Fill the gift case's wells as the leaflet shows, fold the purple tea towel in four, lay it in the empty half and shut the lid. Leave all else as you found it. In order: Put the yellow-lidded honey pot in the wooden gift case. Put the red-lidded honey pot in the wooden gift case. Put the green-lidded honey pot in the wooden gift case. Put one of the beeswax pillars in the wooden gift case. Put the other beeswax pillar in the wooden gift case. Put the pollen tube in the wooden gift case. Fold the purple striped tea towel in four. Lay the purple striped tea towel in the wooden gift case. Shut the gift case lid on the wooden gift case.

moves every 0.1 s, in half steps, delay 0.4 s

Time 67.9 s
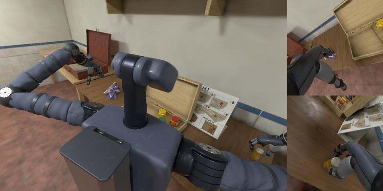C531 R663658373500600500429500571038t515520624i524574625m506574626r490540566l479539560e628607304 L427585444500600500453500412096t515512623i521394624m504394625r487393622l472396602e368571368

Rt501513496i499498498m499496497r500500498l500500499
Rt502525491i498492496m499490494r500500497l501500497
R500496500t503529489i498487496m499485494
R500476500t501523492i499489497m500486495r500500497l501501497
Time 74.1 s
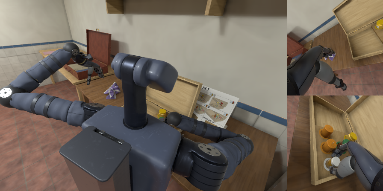C531 R531655403500600500482500598030t514524624i524567625m507571625r490543556l478542551e612621353 L426585444500600500453500412096t515512623i521394624m504394625r487393622l472396602e368572368

R500472500e501480509
R509450499501500502500r500499505l500499502e509466503
R523434502504498502500r500500502l500500502e521456491
R545434503506496501500r500500502
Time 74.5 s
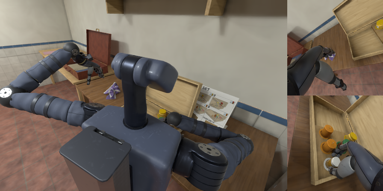C531 R531655403500600500482500598033t515523624i524571625m507571625r490541560l479539555e612621353 L426585444500600500453500412096t515512623i521394624m504394625r487393622l472396602e368572368

R571448506506496501500l501500502
R588462509507496503500
R596472511508496502500
R598480510508496502500
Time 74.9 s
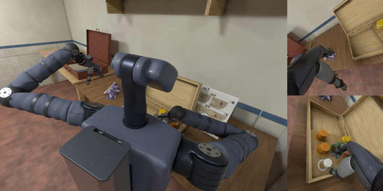C531 R534643403499600502481498598034t515523624i524571626m507572625r490540565l478539558e614614353 L426585444500600500453500412096t515512623i521394624m504394625r487393622l472396602e368571368

R596482511508494502500
R596480511508494502500
R596480511507496503500
R591482511506496501500
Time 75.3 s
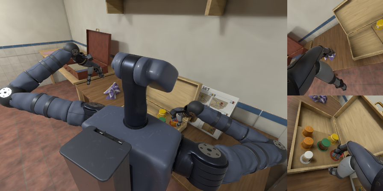C531 R551636405498600507479493597034t515523624i524571626m507572625r490540566l479539560e624608336 L427585444500600500453500412096t515512623i521394624m504394625r487393622l472396602e368571368

R580484509507496500500
R564486506506498501500
R544490505503498501500
R524496503503498501500
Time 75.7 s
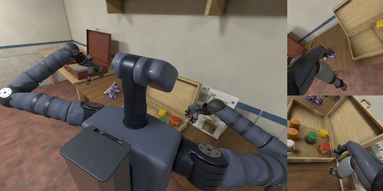C531 R575631408496599513474486596034t515523624i524571626m507572625r490540566l479539560e629604316 L426585444500600500453500412096t515512623i521394624m504394625r487393622l472396602e368571368

hold
R503500501
hold
hold
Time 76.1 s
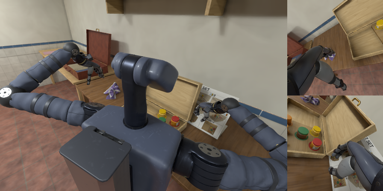C531 R588628410495599516472483595034t515523624i524571626m507572625r490540566l479539560e629603308 L427585444500600500453500412096t515512623i521394624m504394625r487393622l472396602e368571368

R500496500e499490503 L500496500
R500486500e500480500 L500486500e499484498
R499474498e500470500 L500474500e499472498
R499462498e500460500 L500462500e500462500
R500450500e501454502 L500450500e501456502
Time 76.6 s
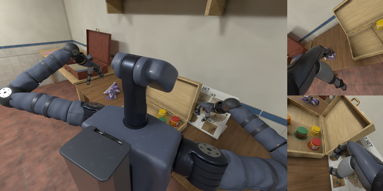C531 R588628410495598517472482594034t515523624i524571626m507572625r490540566l479539560e629603308 L426585444500600500453500412096t515512623i521394624m504394625r487393622l472396602e368571368

R500448500e501456504 L500448500e501456504
R500452500e499458503 L500452500e499458503
R500456500e501456502 L500454500e500458500
R500462500e500462500 L500462500e500462500
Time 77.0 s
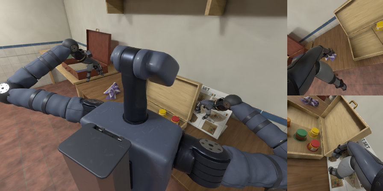C531 R588622410495598517472482594034t515523624i524571626m507572625r490540566l479539560e629596307 L426580444500600500453500412096t515512623i521394624m504394625r487393622l472396602e368566368

R500464500e500464500 L502464499e499462498
R500460500e500460500 L502460499e500460500
R500460500e500460500 L500460500e500460500
R500462500e500460500 L500462500e499460498
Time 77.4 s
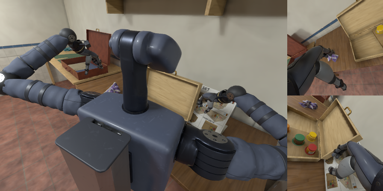C531 R588611410495598517472482594034t515523624i524571626m507572625r490540566l479539560e629586308 L426568444500600500453500412096t515512623i521394624m504394625r487393622l472396602e368556368

R499466498e499460498 L500464500e499460496
R499474498e501464497 L499474498e498464494
R502486499 L499488498e498482494
hold
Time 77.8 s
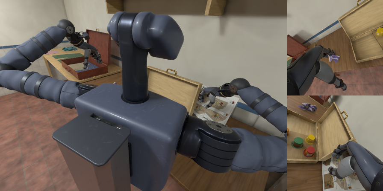C531 R588602410495598517472482594034t515523624i524571626m507572625r490540566l479539560e629578308 L427560444500600500453500412096t515512623i521394624m504394625r487393622l472396602e368547368

hold
hold
hold
hold
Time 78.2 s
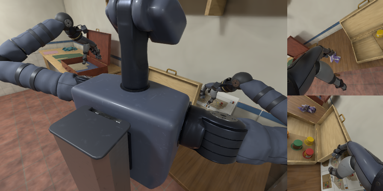C531 R588597410495598517472482594034t515523624i524571626m507572625r490540566l479539560e629571307 L426554444500600500453500412096t515512623i521394624m504394625r487393622l472396602e368540367

B500500498
B500500492
B500500484
B500500477
R502500499 L503498500 B500500471
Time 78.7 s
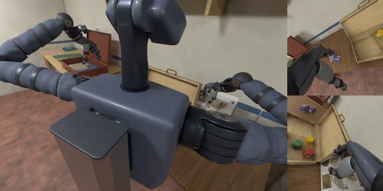C531 R588597410495598517472482594034t515523624i524571626m507572625r490540566l479539560e629571307 L426554444500600500453500412096t515512623i521394624m504394625r487393622l472396602e368540367

B500500465
L503500500 B500500459
B500500453
R502500499 B500500447
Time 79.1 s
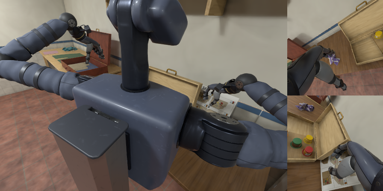C531 R592597406495598517476482596034t515523624i524571626m507572625r490540566l479539560e628571301 L432554446500600500449500414096t515512623i521394624m504394625r487393622l472396602e370540372

B500500442
B500500438
B500500434
B500500430
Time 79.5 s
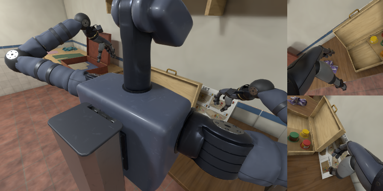C531 R602597392498598518488482598034t515523624i524571626m507572625r490540566l479539560e625571284 L448554453500600500439500421096t515512623i521394624m504394625r487393622l472396602e378540387

B500500426
R499500497 B500500423
L501500498 B500500421
R501500498500502500500 B500500420
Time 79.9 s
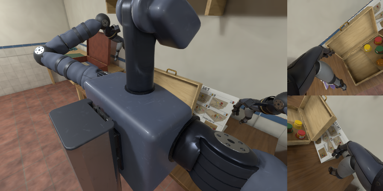C531 R613597369501598518507482598034t515523624i524571626m507572625r490540566l479539560e615571259 L474554458500600500425500434096t515512623i521394624m504394625r487393622l472396602e392540407

B500500418
L500498500 B500500417
B500500417
B500500418
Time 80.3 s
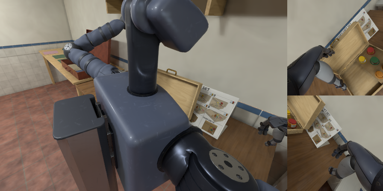C531 R621597339505598517530482594034t515523624i524571626m507572625r490540566l479539560e596571231 L506554458500600500411500454096t515512623i521394624m504394625r487393622l472396602e415540428

R498498500 B500500419
B500500421
B500500423
B500500426
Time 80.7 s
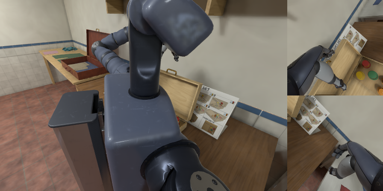C531 R621597305509598515554482583034t515523624i524571626m507572625r490540566l479539560e570571207 L541554449500600500402500478096t515512623i521394624m504394625r487393622l472396602e445540443

B500500430
B500500434
R500500502 B500500437
B500500442
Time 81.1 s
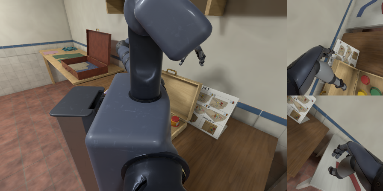C531 R613597273513598512572482567034t515523624i524571626m507572625r490540566l479539560e539571190 L570554433500600500400500502096t515512623i521394624m504394625r487393622l472396602e476540451

B500500448
L499500503 B500500453
B500500458
B500500465
